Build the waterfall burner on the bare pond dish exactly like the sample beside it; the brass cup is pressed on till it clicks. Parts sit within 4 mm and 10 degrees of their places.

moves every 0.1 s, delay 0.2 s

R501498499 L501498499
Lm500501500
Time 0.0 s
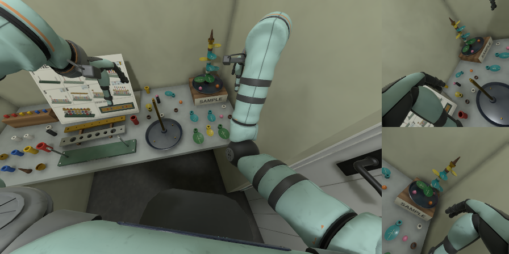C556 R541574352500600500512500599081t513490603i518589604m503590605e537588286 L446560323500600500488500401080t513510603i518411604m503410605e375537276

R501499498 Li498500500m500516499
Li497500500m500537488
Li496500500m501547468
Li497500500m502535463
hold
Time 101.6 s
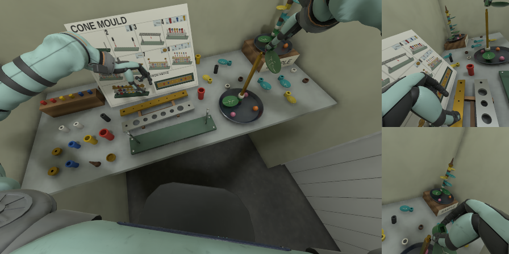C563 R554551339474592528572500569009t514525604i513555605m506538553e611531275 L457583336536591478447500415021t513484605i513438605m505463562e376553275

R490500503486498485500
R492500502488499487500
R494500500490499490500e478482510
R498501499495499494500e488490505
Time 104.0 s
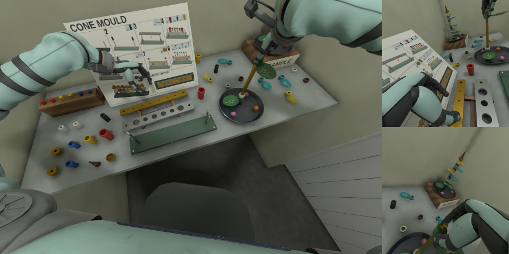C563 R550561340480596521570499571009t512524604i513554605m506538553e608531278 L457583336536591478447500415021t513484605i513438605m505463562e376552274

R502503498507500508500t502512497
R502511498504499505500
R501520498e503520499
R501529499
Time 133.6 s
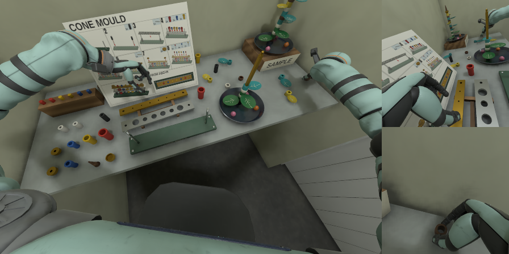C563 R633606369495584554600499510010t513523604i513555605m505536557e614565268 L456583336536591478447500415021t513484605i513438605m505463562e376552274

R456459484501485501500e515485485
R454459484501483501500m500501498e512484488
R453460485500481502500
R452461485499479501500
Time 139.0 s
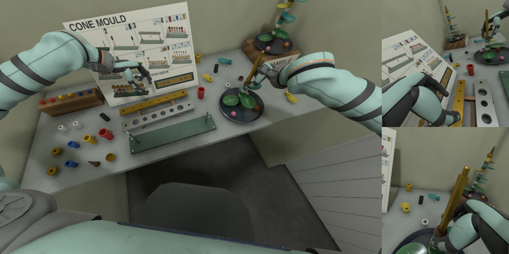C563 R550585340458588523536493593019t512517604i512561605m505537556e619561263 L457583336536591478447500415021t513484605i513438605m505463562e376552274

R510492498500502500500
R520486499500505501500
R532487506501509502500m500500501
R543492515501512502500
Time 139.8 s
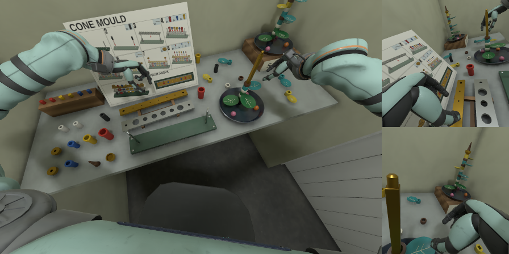C563 R572581348459586531553494585021t512516604i512562605m505536562e624557256 L456583336536591478447500415021t513484605i513438605m505463562e376552274

R553518525500507502500
R552521523500506501500
R548523521499506501500
R541524519498506500500
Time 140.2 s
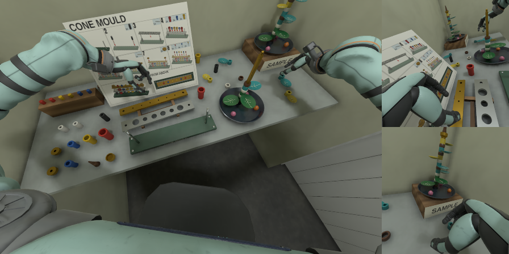C563 R593587359459584535562497578021t512516604i512562605m505536562e624559255 L456583336536591478447500415021t513484605i513438605m505463562e376552274

R527522516499505500500
R514517512500503500500
R505509506500502499500
hold
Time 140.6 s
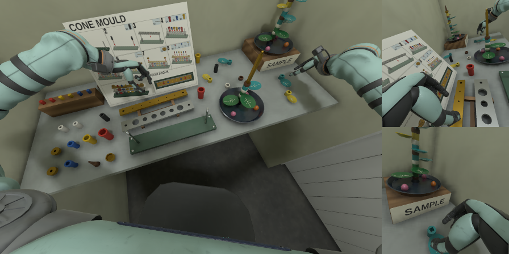C563 R611598368461584536568501573021t512516604i512562605m505536562e620564260 L456583336536591478447500415021t513484605i513438605m505463562e376552274

R499499499
hold
R499500500
R497505505
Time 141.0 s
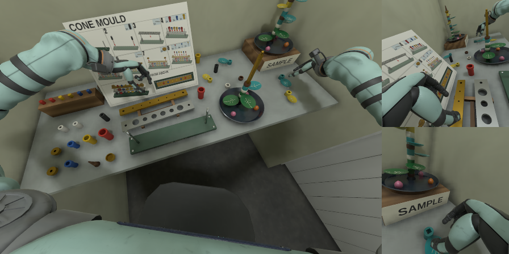C563 R612600369462585537569500572021t512516604i512562605m505536562e619564261 L456583336536591478447500415021t513484605i513438605m505463562e376552274

R495510510
R494514512
R494517512
R496515508
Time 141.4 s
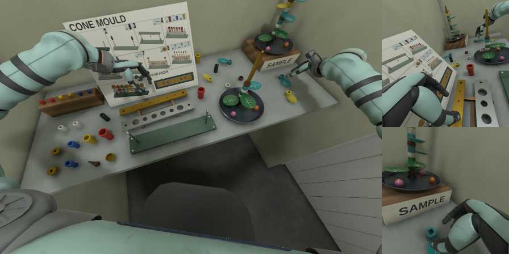C563 R611604373462585537569500572021t512516604i512562605m505536562e615567265 L456583336536591478447500415021t513484605i513438605m505463562e376552274

R497511503
R498506500
hold
hold
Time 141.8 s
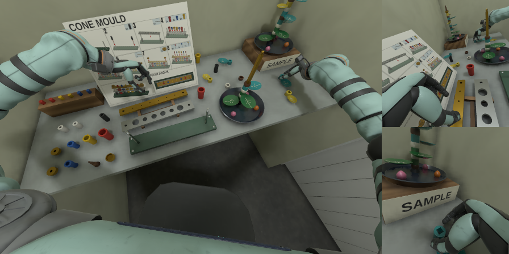C563 R609611376462585537569500572021t512516604i512562605m505536562e612569268 L456583336536591478447500415021t513484605i513438605m505463562e376552274

hold
Rt500505500i500495500
hold
Rt500505500i500495500
Rt500504500i500494500
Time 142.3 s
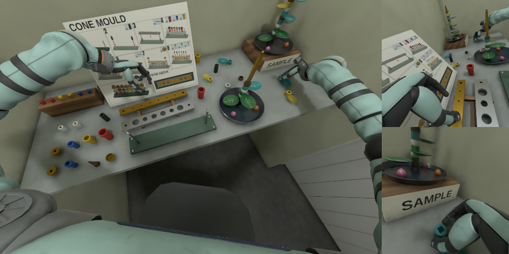C563 R609611376462585537569500572017t512518604i512560605m505536562e612569268 L456583336536591478447500415021t513484605i513438605m505463562e376552274

Rt500504500i500494500
Rt500504500i500494500
Rt501501499i501497499
Rt501506499i501494498m500500499
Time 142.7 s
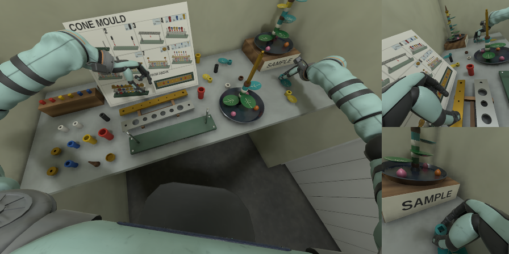C563 R609611376462585537569500572011t512522605i512555606m506536562e612569268 L456583336536591478447500415021t513484605i513438605m505463562e376552274

Rt501510497i502490496m500500497
Rt501512497i501490497
Ri501490497m500500497
Rm500500497
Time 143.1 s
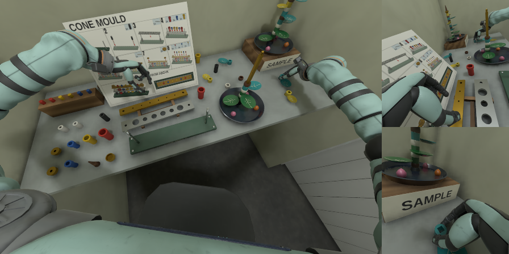C563 R609611376462585537569500572009t513523604i513553605m506537560e612569268 L456583336536591478447500415021t513484605i513438605m505463562e376552274

R498493497
R493484495m500500497
R486473490501500501500e509490493
R477464483502501502500e514487489
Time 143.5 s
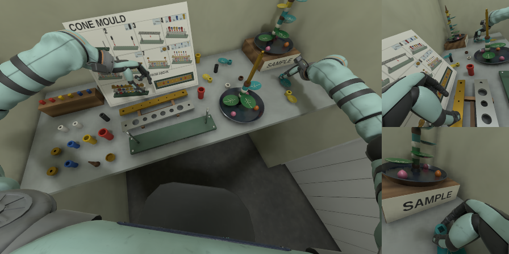C563 R609609375462585537569500572009t513523604i513553605m506537557e612569267 L456583336536591478447500415021t513484605i513438605m505463562e376552274

R470458478502502502500m500500498
R466456476502502502500
R465455475501502502500
R464455474500502502500m500501499
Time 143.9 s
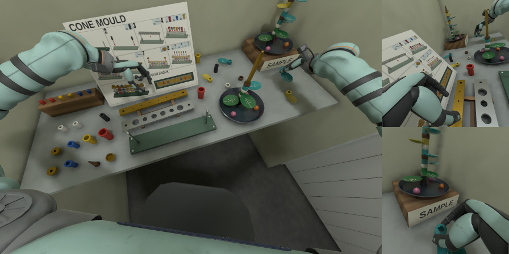C563 R596591367461583541571499570009t513523604i513553605m506537554e619563261 L456583336536591478447500415021t513484605i513438605m505463562e376552274

R463455474499502501500
R463455474498502500500
R463456473
R462456473497499499500
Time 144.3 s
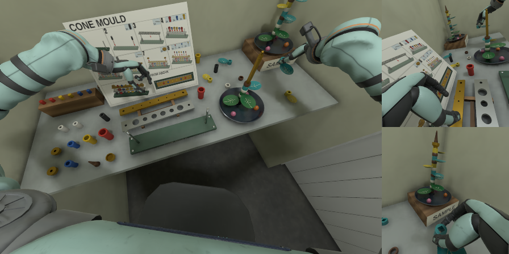C563 R582574358462582542574500568010t513523604i513553605m506538553e621557261 L456583336536591478447500415021t513484605i513438605m505463562e376552274

R462459473497497499500
R462463474498495498500
R467470477498494498500
R473479483499495499500
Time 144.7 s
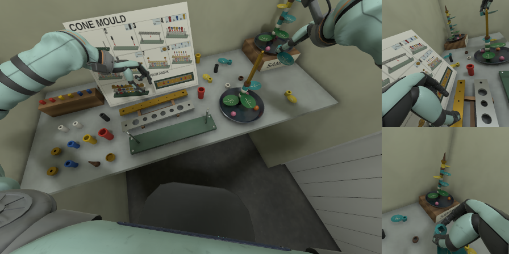C563 R566557346462584540572500569010t513523604i513553605m506538553e619547266 L457583336536591478447500415021t513484605i513438605m505463562e376552274

R482488490499497500500
R493495495
hold
hold
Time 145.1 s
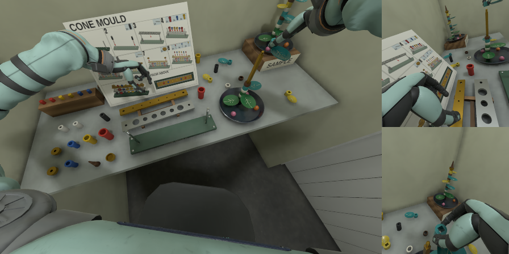C563 R556550340462585536569500573010t513523604i513553605m506538553e616539270 L457583336536591478447500415021t513484605i513438605m505463562e376552274

hold
R494499498500498500500
R488501498499497499500
R488501498499497499500
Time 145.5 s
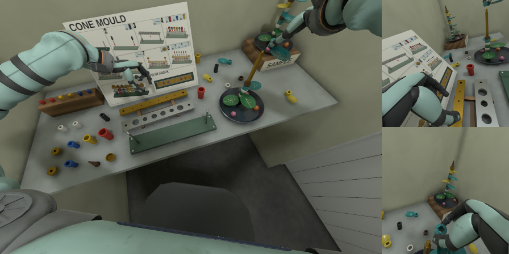C563 R555550340461585536568500574010t513523604i513553605m506538553e616539271 L456583336536591478447500415021t513484605i513438605m505463562e376552274

R490501497499497500500
R495502497
R499503498
R500505499
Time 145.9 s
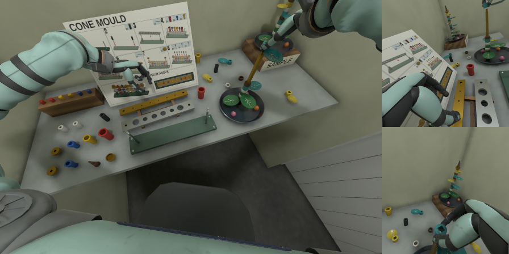C563 R550551339461586533565501576010t513523604i513553605m506538553e614539272 L457583336536591478447500415021t513484605i513438605m505463562e376552274

R500507499
R501507499
R501506499
R500503499
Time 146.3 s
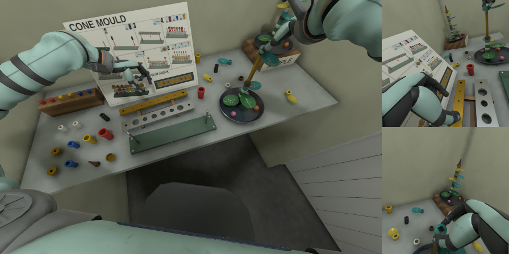C563 R550555339460586533565501576010t513523604i513553605m506538553e614542272 L456583336536591478447500415021t513484605i513438605m505463562e376552274

R500500498
hold
R500499499
R500500499
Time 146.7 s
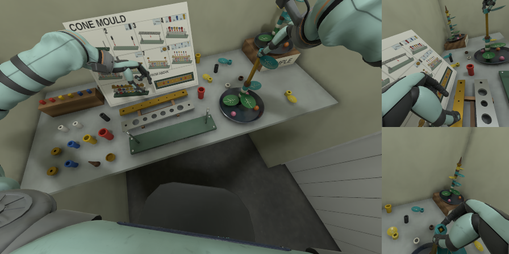C563 R550556339460586533565501576010t513523604i513553605m506538553e614542272 L456583336536591478447500415021t513484605i513438605m505463562e376552274

R500508499
R500518499
R500529498
R500536499
